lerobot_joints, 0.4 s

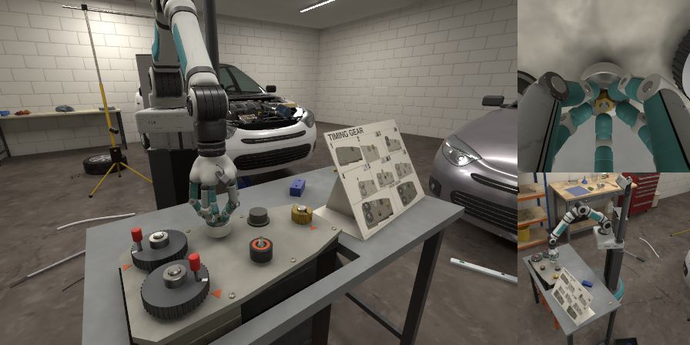R joints -18 46 93 0 41 149, 609 177 101, 0 0 -100, -66 -75 0, 24, tips 0 -20 146, 19 -6 146, 13 16 146, -12 16 146, -19 -6 146. Torso joints 745. Base. Camera 1139 197 385, -93 14 -33, 16 99 -2
{"j1.pos": -17.7, "j2.pos": 45.5, "j3.pos": 93.2, "j4.pos": 0.3, "j5.pos": 41.3, "j6.pos": 148.7, "grip.pos": 15, "thumb_x.pos": 0.0, "thumb_y.pos": -20.2, "thumb_z.pos": 146.0, "index_x.pos": 19.3, "index_y.pos": -5.8, "index_z.pos": 145.8, "middle_x.pos": 12.5, "middle_y.pos": 16.2, "middle_z.pos": 145.9, "ring_x.pos": -11.5, "ring_y.pos": 16.0, "ring_z.pos": 145.9, "little_x.pos": -18.9, "little_y.pos": -6.3, "little_z.pos": 145.9, "t1.pos": 745.4, "forward.pos": 0.0, "left.pos": 0.0, "turn_left.pos": 0.0}

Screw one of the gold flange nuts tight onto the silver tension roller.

{"j1.pos": -17.8, "j2.pos": 45.6, "j3.pos": 93.0, "j4.pos": -0.2, "j5.pos": 41.5, "j6.pos": 101.5, "grip.pos": 17, "thumb_x.pos": 0.0, "thumb_y.pos": -20.6, "thumb_z.pos": 146.2, "index_x.pos": 19.9, "index_y.pos": -6.1, "index_z.pos": 145.9, "middle_x.pos": 12.2, "middle_y.pos": 17.3, "middle_z.pos": 146.5, "ring_x.pos": -12.4, "ring_y.pos": 16.9, "ring_z.pos": 146.9, "little_x.pos": -20.1, "little_y.pos": -6.2, "little_z.pos": 146.3, "t1.pos": 745.4, "forward.pos": 0.0, "left.pos": 0.1, "turn_left.pos": 0.0}
